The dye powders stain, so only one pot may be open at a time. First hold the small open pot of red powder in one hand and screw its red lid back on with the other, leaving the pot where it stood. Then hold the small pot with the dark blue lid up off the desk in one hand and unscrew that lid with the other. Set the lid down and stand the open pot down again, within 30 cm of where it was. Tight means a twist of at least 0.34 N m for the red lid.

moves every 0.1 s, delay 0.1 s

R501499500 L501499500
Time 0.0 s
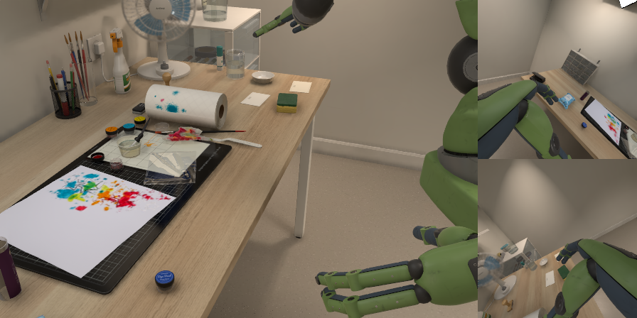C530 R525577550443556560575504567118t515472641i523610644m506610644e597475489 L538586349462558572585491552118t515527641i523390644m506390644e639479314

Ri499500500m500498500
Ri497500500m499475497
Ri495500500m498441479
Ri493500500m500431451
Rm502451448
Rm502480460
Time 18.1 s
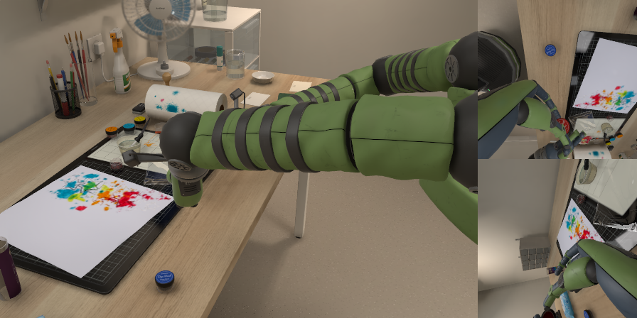C530 R469617470454473415420554526029t516510646i515571644m506536578e601607550 L472614444479522595483403519021t516487647i515438643m506464568e563552352

R482499528524502495500 L499507489479507512500
R482500528524502495500 L499507490479507511500
R482500528523501495500 L498507489479507511500
R482500526523501495500 L498508490479507511500
R481500527523502495500 L499508489479507512500
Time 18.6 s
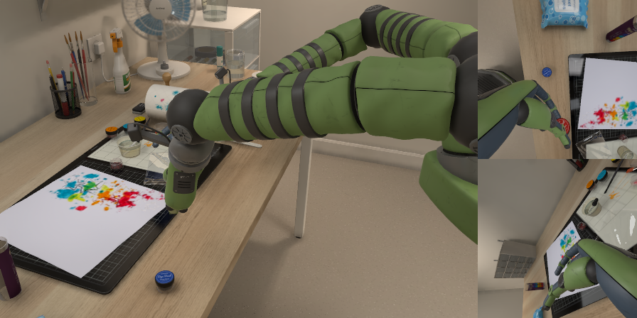C530 R461620483452508413425547546029t516510646i515571644m506536578e591576556 L471620438484549586504414550021t516487647i515438643m506464568e565545360

R482500526524502495500 L499507491479507512500
R482501526524502495500 L500508491480506512500
R482501526524502495500 L499508491480506511500
R481500526524502495500 L500508490480506511500
R481500526524502495500 L499508490479507511500
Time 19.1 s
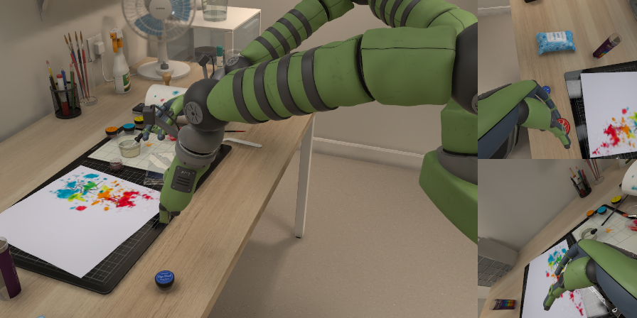C530 R452623495451540422429534562029t516510646i515571644m506536578e578548550 L470625433481569570523434571021t516487647i515438643m506464568e567539368

R481500525523501495500 L500508491479507512500
R482501525523502495500 L500509491479507512500
R481501525524502494500 L500509492479507512500t498494501i501506499m501500498
R481501525524502494500 L500510491479507512500e510499530
R481500524524502495500 L501511491479507512500e510501530
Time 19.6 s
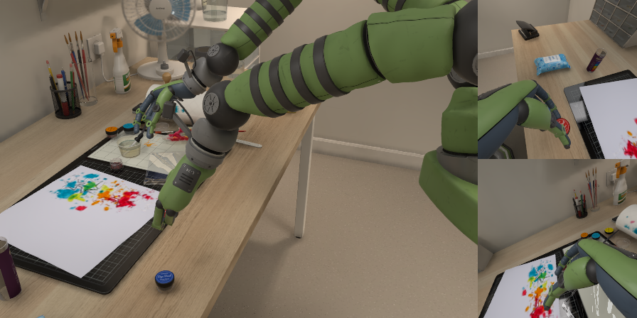C530 R445626505454564439432518571029t516510646i515571644m506536578e563528535 L469629429476582551539460583021t516487647i515438643m506464568e571535379

R482501524524502495500 L501510491479506511500
R482502524524502495500 L501510492479506511500
R481504522523502495500 L500508493482505510500
R481509518520501496500 L501507494486505508500
R481517511516501497500 L501504496491503506500
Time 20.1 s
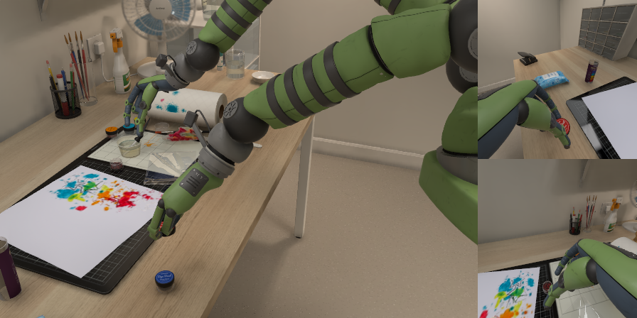C530 R437628517458584465434499575029t516510646i515571644m506536578e548517515 L468634424466590528551492586021t515487647i515438644m507464567e576536392

R482527503510501498500
R485530497e476528491
R489526495e483526498
R494516496501500500500e490518501
R498507497
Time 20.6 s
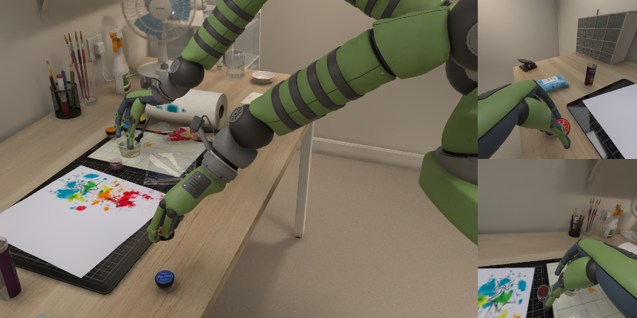C530 R429639520460589478435490575029t516510646i515571644m506536578e537525508 L467636423462590522553502585021t515487647i515438644m507464567e578537396

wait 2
R501499499
hold
Lt500494500m500500499
R499502499
R498506498
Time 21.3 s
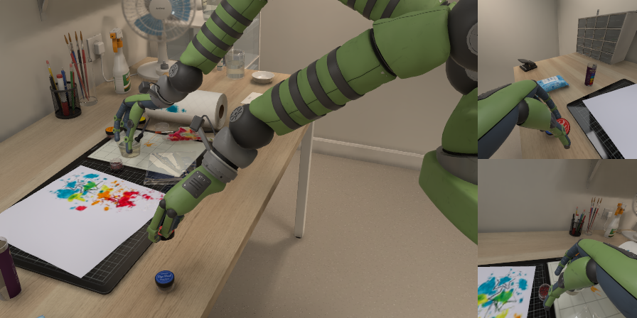C530 R428641519461589478435490575029t516510646i515571644m506536578e536527508 L467635423462590522553502585021t516487647i515438644m507464567e578537396

R494515496
R492521494
R490523494
R491521494
R493516496
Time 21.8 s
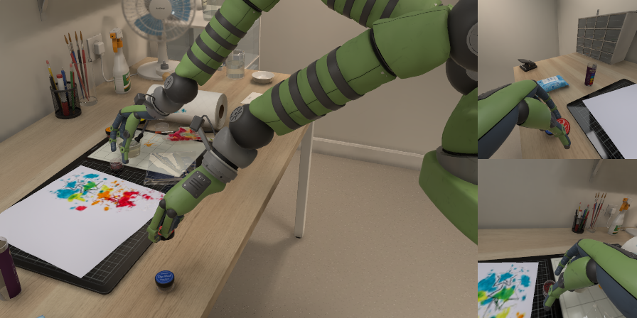C530 R425648517461589478435490575029t516510646i515571644m506536578e532533507 L467636423462590522553502585021t516487646i515438644m507463567e578537396

R495513496
R497508498
R498506498t499502500i500497500m500498503
Rt499504500i500495500
Ri500495500m500498503
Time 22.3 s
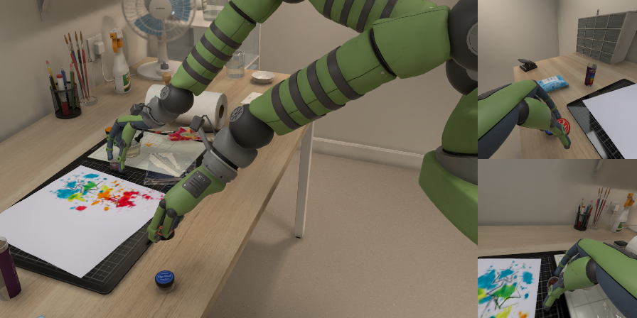C530 R423653516461589478435490575028t516510646i515570644m506535578e530538506 L467635423462590522553502585021t516487646i515438644m507463567e578537396

R501499499500501500500t499504500i500495500
Rt499505500i500495500
Ri500495500
Rt498505500i500495500
Rt498501500i500498499
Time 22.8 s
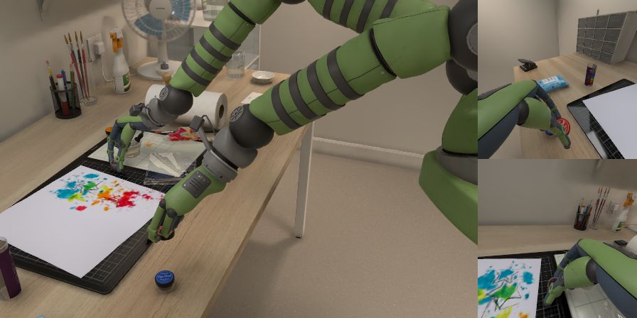C530 R422653516460589479436490576020t516514646i515563644m506535579e529539506 L467635423462590522553502585021t516487646i515438644m507463567e578537396

Rt499505500i501495498m500499500
Rt499508501i501492497m500499497
Rt499510501m500500496
Ri500492498m501500496
Rm501500496
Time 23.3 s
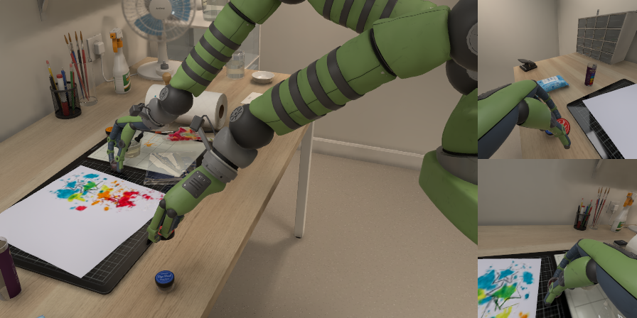C530 R423653516460589479436490576018t516516647i515561643m506535577e529539506 L467635423462590522553502585021t516487646i515438644m507463567e578537396

Rm500500496
Rm500500496
R502498499
R502495499m500500496
R502491497
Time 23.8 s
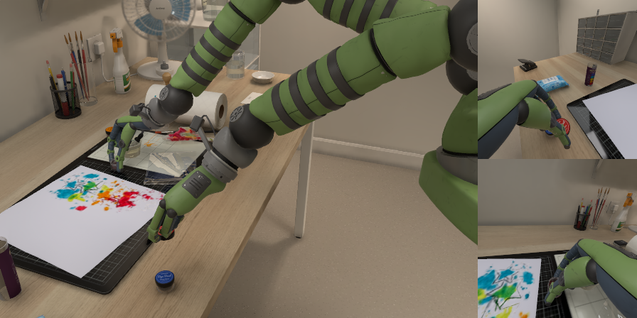C530 R423653516460589479436490576018t516516647i515561644m506536574e529539506 L467635423462590522553502585021t516487646i515438644m507463567e578537396

R502486496
R502484495t500507500m501500496
R503485495
R503490496
Rm500500497
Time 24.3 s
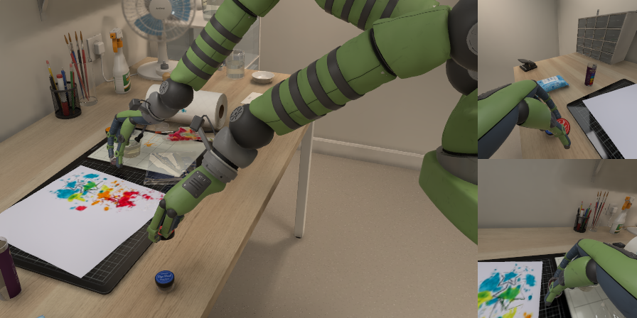C530 R423649514461589479436490576018t516516647i515562644m507537570e530535504 L467635423462590522553502585021t516487646i515438644m507463567e578537396

hold
hold
hold
R501498499
R505498493500498500500 L501499498
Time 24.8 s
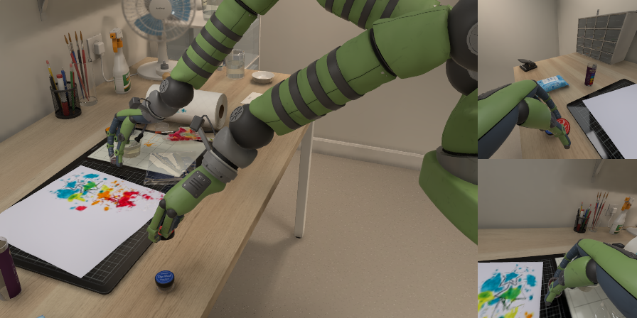C530 R423648514461589479436490576018t516516647i515562644m506537569e530534504 L467635423462590522553502585021t516487646i515438644m507463567e578537396

R510498486500497500500 L501499496
R519498474500495500500 L500500492
R525499464500493500500 L500500489
R532499455500491500500e511489510 L499501486
R534499450500490500500 L499501485
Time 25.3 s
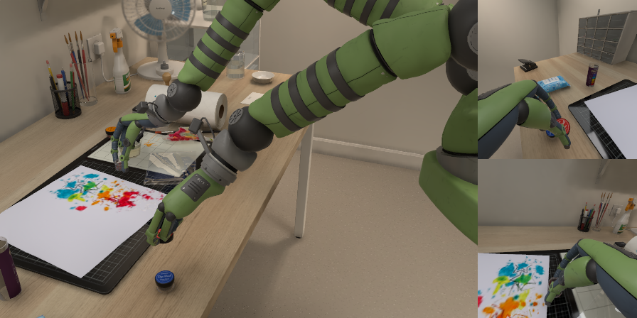C530 R429648505462589476431490572018t516516647i515562644m506537569e532531505 L467636420462590522553502585021t516487646i515438644m507463567e578537396

R535499448500489500500 L498502485
R535499449500490500500 L498502486
R535499449499489500500 L499501487
R536499447499489500500 L499501488
R536499447499489500500 L500500490
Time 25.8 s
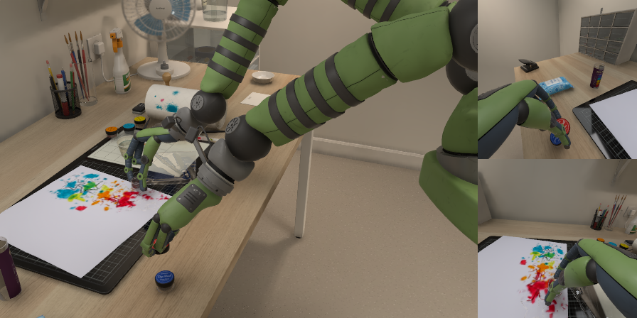C530 R442648486465589472422489562018t516516647i515562644m506537569e536526507 L466637415462590522553502585021t516487646i515438644m507463567e577536393

R536499446500489500500 L500500492
R535499448500490500500e499497495
R534499449500490500500 L501499497
R535499449500490500500
R535500448500489500500t498506500m500500497
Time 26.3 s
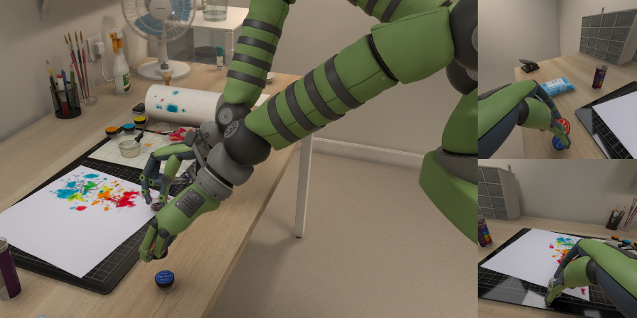C530 R458648462470589466413489548018t516516647i515562644m506537569e536523505 L465637412462590522553502585021t516487646i515438644m507463567e576536392

R534500449500490500500
R531502454500491499500
R525506465500493499500
R518511475499495500500
R511515486499497500500e491518502
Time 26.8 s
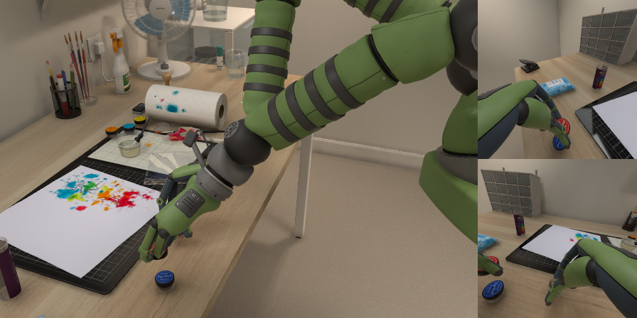C530 R471650443475590463407490536018t516516647i515562644m506537567e533523500 L465637412462590522553502585021t516487646i515438644m507463567e576536392

R505514493e492518504
R502510498
R501506500
Lt501494501
hold
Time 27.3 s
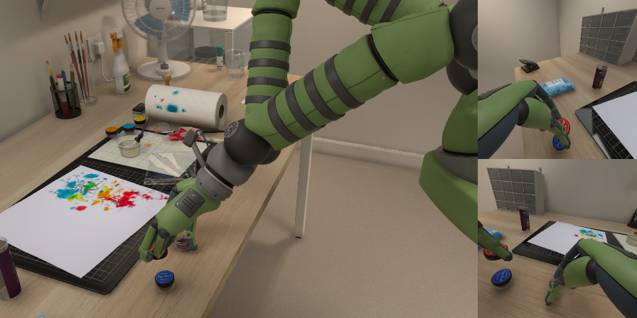C530 R472655440476589462407490535018t516516647i515562644m506537567e531528500 L465637412462590522553502585021t516487646i515438644m507463567e576535392

R501499500
hold
hold
hold
Rt500503501i501496499m500500499
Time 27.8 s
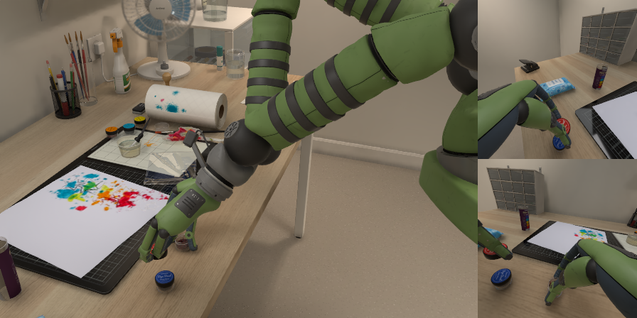C530 R472655440476589462407490535018t516516647i515562644m506537567e530529501 L465637412462590522553502585021t517487647i515438644m507463567e576536392

Rt500499500i500499500m500500499
Ri500501500m500500499
Rt500499500i500502500m501500500
Rt500498500i500503500m501500500
Rt500497500i500503500m500500499
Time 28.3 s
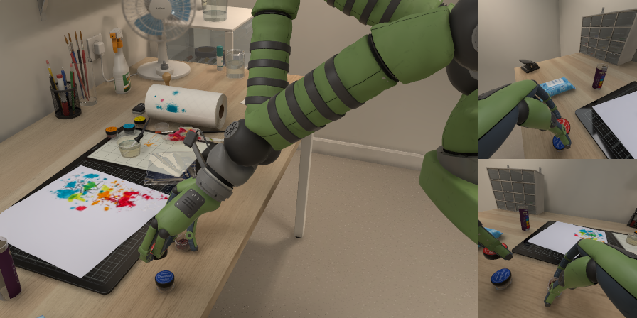C530 R472655440476589462407490535021t516514647i515564644m506537567e530529501 L465637412462590522553502585021t517487647i515438644m507463567e576536392

Rt499493499i500508499m500498504
Rt498495499m500499504
Rt498498500i500505500m500498509
Rm500500506
Rt499501500m500498509 Lt498494500i500505498
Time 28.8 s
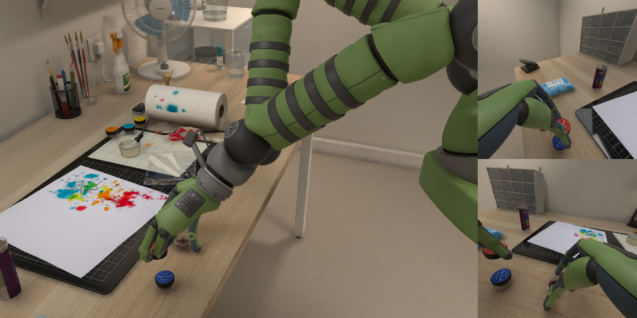C530 R472655440476589462407490535029t516509646i515571643m506535571e530529501 L465637412462590522553502585021t517487647i515438644m507463567e576535392

Rm500498505
Rm500498505
Rm500500502
R501499500500501501500m500500502
R502498500498502502500
R504499500495504504500
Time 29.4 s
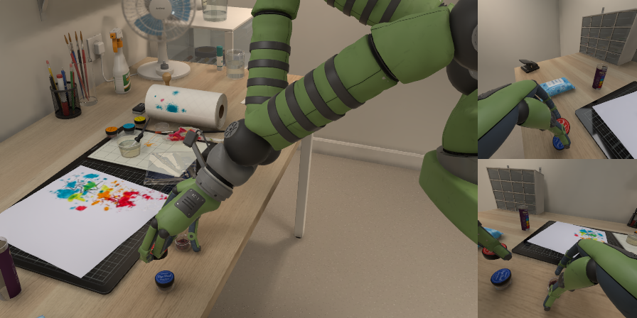C530 R472655440476589462407490535029t516509646i515572644m506535578e530529501 L465637412462590522553502585021t516486646i515437643m507463567e576535392

R505500501491507506500
R505501502488510508500
R506502503485513509500
R506502503484514511500 L502500502
R506503503483515511500 L503501506501499500500
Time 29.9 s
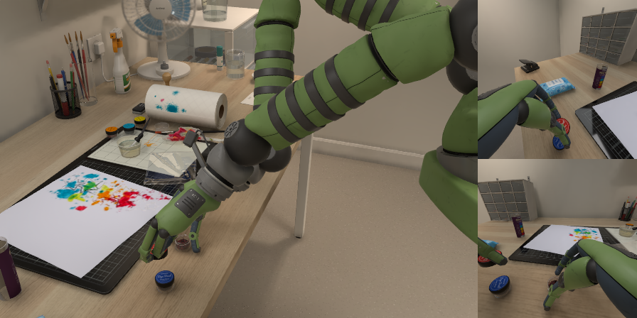C530 R473655441464581454412487546029t516509646i515572644m506535578e530536506 L465637412462590522553502585021t516486646i515437643m507463567e576536392

R506503503484515511500 L505503513502498500500
R506504502484514511500 L508505521503496500500
R506505501484514511500 L510507528504495500500
R506505501484514511500 L511508532505495500500
R506506501484514511500 L511509533505495499500
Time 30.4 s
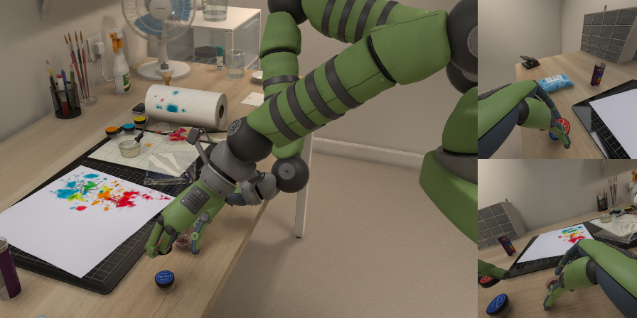C530 R474656441442563447426488566029t516510646i515572644m506535578e530554514 L467639418461589523550499587021t516486646i515437643m507463567e577538395

R506506502484514511500 L510508531505495499500
R506506501484514511500e506554509 L510509529
R505505501484514511500e506552505 L508509527502497500500
R505504500486512510500e506546503 L508510525
R504503500490509508500 L507510523
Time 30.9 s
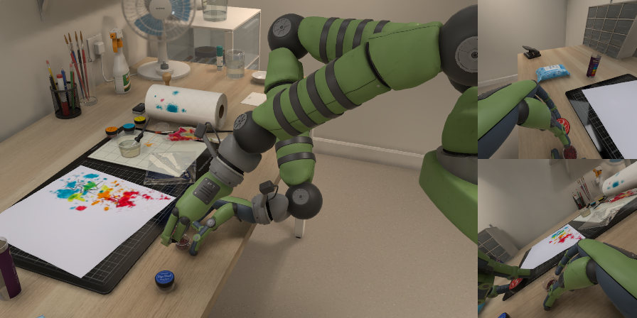C530 R475657442424540449443495582029t516509646i515572644m506535578e531575517 L471643431461588526545494589021t516486646i515437643m507463567e578544401

R503502499493506505500 L506508518
L505506514
L504503509
hold
hold
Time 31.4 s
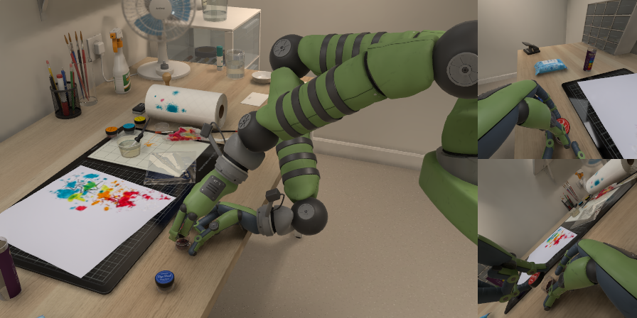C530 R475658442417529452450500587029t516510646i515572644m506535578e532584517 L473647439460588526544493590021t516486646i515437643m507463567e579549405

L501499500
hold
Rm501499502
Rt499503500i500497500m501499503 L501499499i501506499
Rt499505500i500494500 L501500499t499493501i501507499
Rm500499502 L501501499t499492501i501508498
Rt499505500i501494500 L501503499
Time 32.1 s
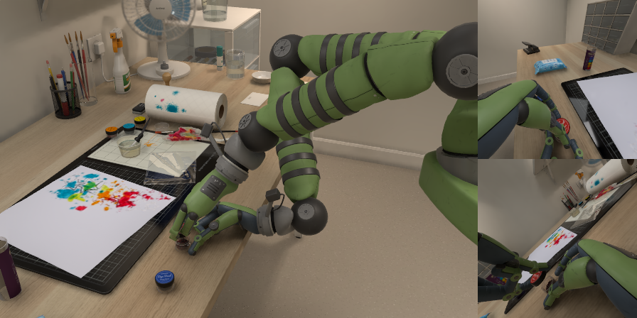C530 R475658442417529452450500587026t516511646i515569644m507535579e532584517 L473647440460588526544493590021t516486646i515437644m507463567e579550405

Rt498505500i500494500 L501504500501500500500
Rt498505500i500494500 L501505500
Rt499505500i500495500 L501505500
Rt499505500i500494500 L501504499
Rt499505500i500494500 L501502499
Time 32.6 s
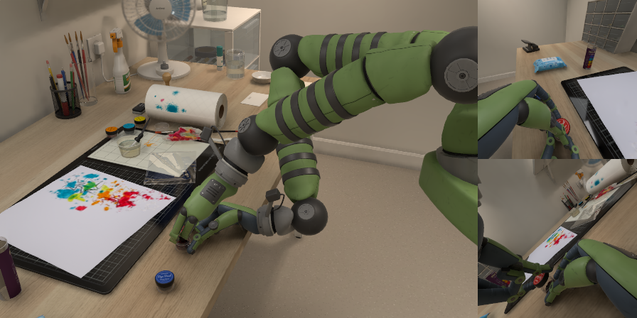C530 R475658442417529452450500587017t516516647i515561644m506535579e532584517 L473649440460588527544493590021t516486647i515438644m507463567e579551405

Rt498503500i500496498
Rt499506501i501494497m500499499
Rt499508500i501492497m500500496 L501499500
hold
Rt499508500m501500496
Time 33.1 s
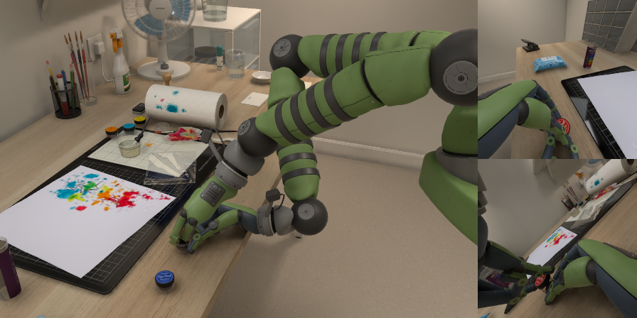C530 R475658442417529452450500587014t516517647i515558644m506535578e532584517 L473650440460588527544493590021t516486647i515438644m507463567e579552405

Rm501500496
hold
hold
Rm500500496
hold
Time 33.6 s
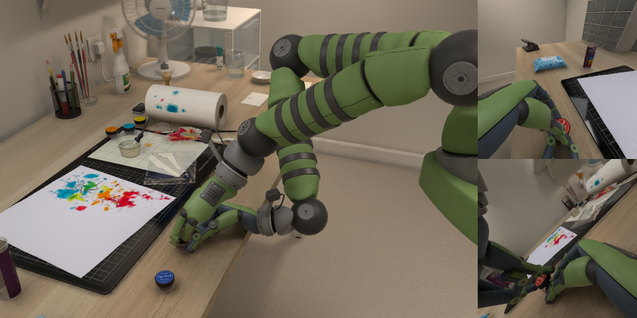C530 R475658442417529452450500587014t516518647i515558644m507536575e532584517 L473650440460588527544493590021t516486647i515438644m507463567e579552405

Rm500500496
Rm500500496
L502500499
L502501498
Rt499506500i500494498m501499497 L502502498
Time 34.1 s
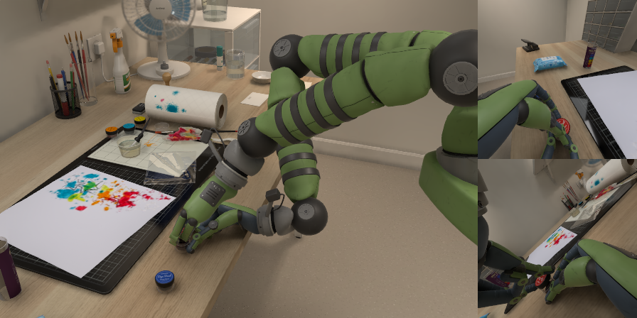C530 R475658442417529452450500587014t516518647i515558644m506536571e532584517 L473650440460588527544492590021t516486647i515438644m507463567e579552405

Rt499505500i500495498m501499499 L501503498
Rm501498500 L501504499
Ri501494498 L501504499
Rt499507500i501493498m500499500 L501503500
Rm500500499 L501503499
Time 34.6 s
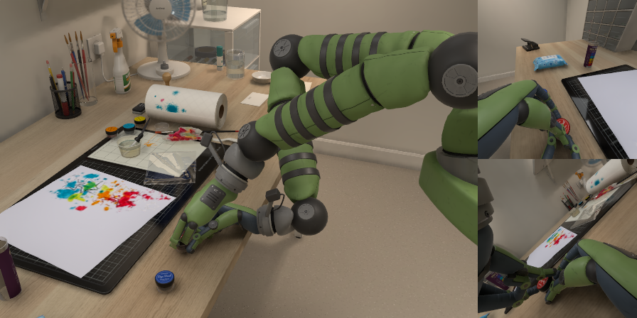C530 R475658442417529452450500587014t516518647i515559644m507535571e532584517 L473652439460588527544493590021t516486647i515438644m507463567e579553405

Rm500500498 L502502500
Ri501494498
hold
hold
hold
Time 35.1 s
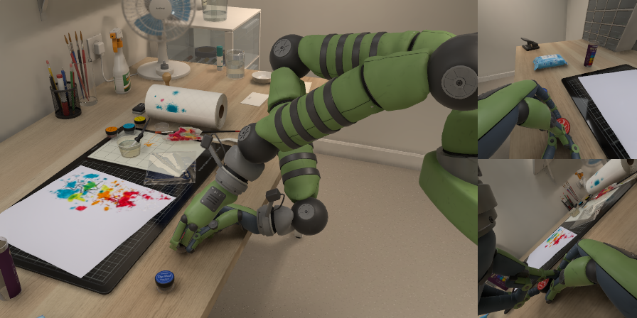C530 R475658442417529452450500587012t516520647i515557644m506536571e532584517 L473653439460588527544493590020t516486647i515438644m507463567e578554405

hold
hold
hold
L501500499500506500500
L500500499500512500500t500490500i501510497
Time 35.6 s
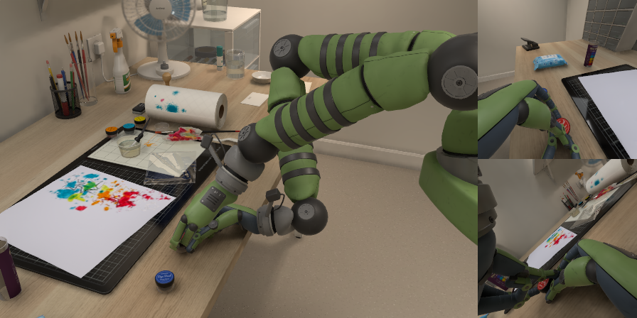C530 R475658442417529452450500587012t516520647i515557643m506536571e532584517 L473653439460588527544493590020t516486647i515438644m507463567e578554405

L500501498500517500500t500490501
L500500498500519500500
L501501498500519500500i501511497
L500500498500519500500
Rm500499498 L500501499500519500500e493493486
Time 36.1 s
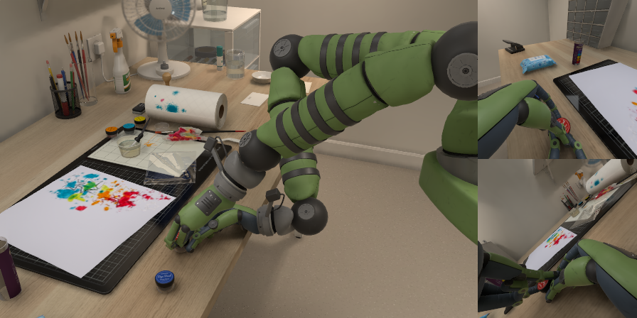C530 R475658443417529453450500587011t516520647i515557643m506536571e532584517 L472653439467588534562493578020t517485647i515438644m507463567e578548402

L500501499500519500500
L500500499500519500500
Rm501499499 L500501499500518500500
L501501499500513500500
Rm501499500
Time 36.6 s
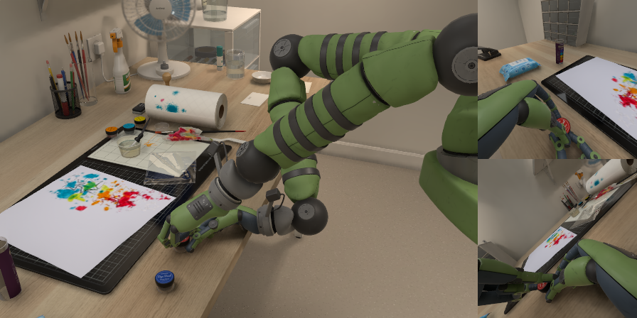C530 R475658443417529453450500587011t516521647i515557643m506536570e532584517 L472653439477588542580493560020t517485647i515438644m507463567e575545397

Rm500499500 L502500500500503500500
hold
Rm500499500 Lt497491500i501511497
hold
Rt499503500i500497499
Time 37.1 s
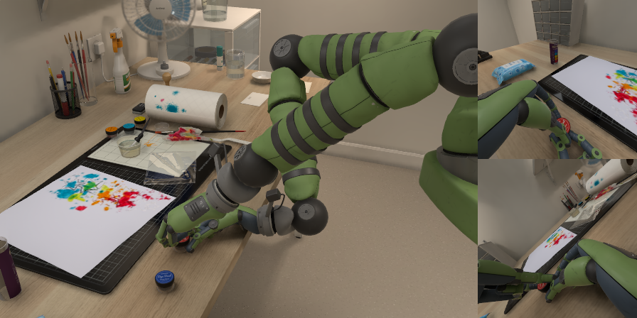C530 R476658443417529453451500587011t516520647i515557643m506536571e532584517 L472653439479588543583493555019t517485647i515438644m507463567e575545395

Rt500501500i500500501m500500499 Lt497492500i501509497
Rt500499500i500501500m500500499
Rt500498500i500502500m500500499
Rt500497500i500502499m500499500 Lt497493501i501509498
Rt499497500i500503500
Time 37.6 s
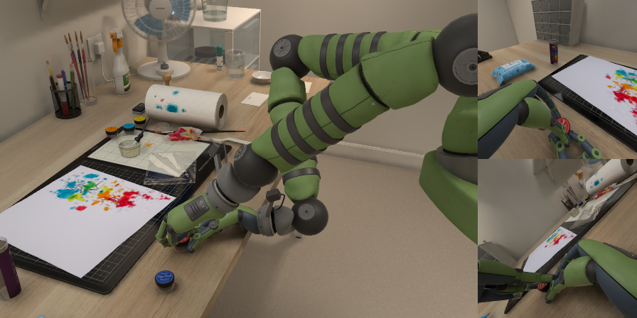C530 R476658442417529453450500587013t517519647i515558644m506536570e532584517 L472653439479588543584493555020t516485647i515437644m507463567e575545395

Rt499491499i500511500m500499504
Rt498491499i500513500m500498505
Ri500508500m501498505
Rt499499500m501498505 Lt499492500
Rt499499500i500501501m501499505
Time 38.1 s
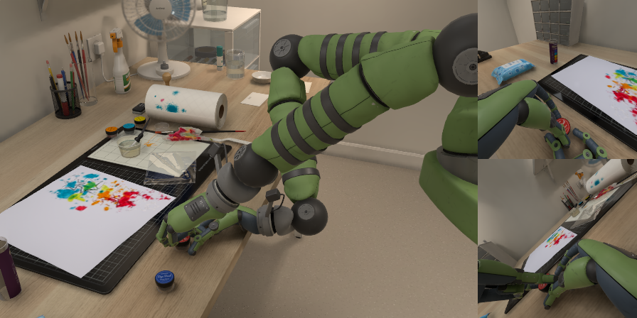C530 R475658442417529452450500587026t516511646i515570643m506534574e532584517 L472653439480588543584493554020t516486647i515438644m507463567e575545395

R502498501m500499505
R504497502m500500504
R507497504i500501500m500500505 L502499499
R508496504m500500504 L501498499
R507497503m500500503 L501496499
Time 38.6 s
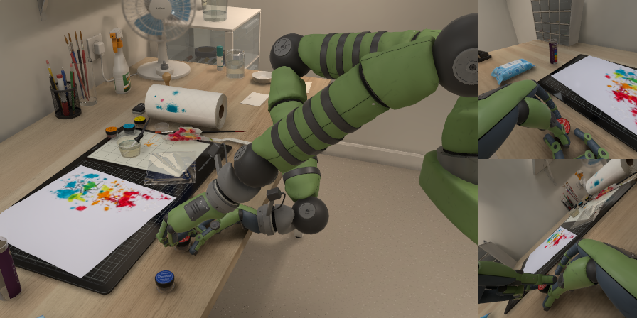C530 R476657443417529452450500587029t517509646i515572644m506533577e533584518 L472653439480588543584493554020t516486646i515438644m507463567e575545395

R505497502m500500503 L501495499
L501495499
hold
hold
L501498500
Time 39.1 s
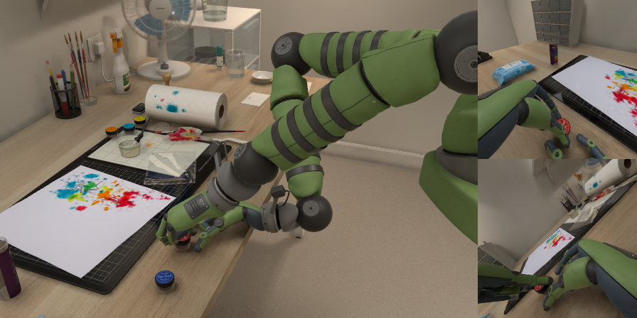C530 R478657444417529452450500587029t516509646i515573644m506534579e533583519 L472652439480588543584493554020t516486646i515438644m507463567e575544395

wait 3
L501501499
L501503499t500494501i501506498
Lt500498500i500502499
Lt500501500i500499500
Lt500501500i500499500
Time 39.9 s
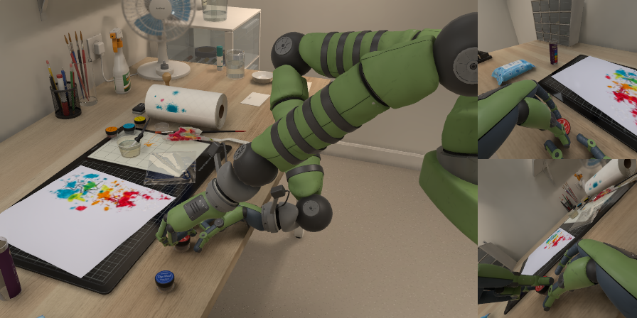C530 R478657444417529452450500587029t516509646i515573644m506534580e533583519 L472653439480588543584493554020t516486646i516438644m507463567e575544395

Lt499502500i500498500
Lt499502500i500498500
Lt499506500i500493500m500501502
Li500492500m500502506
Lt499502500i500494500m500500506
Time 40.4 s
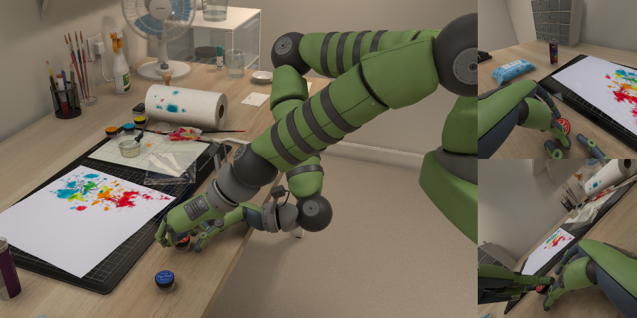C530 R478657444417529452450500587029t516509646i515573644m506534580e533583519 L472653439480588543584493554025t516489646i515434644m507464567e575544395

Lt499499500m500501504
Lm500503506
Lm500503506
hold
L502496498m500501504
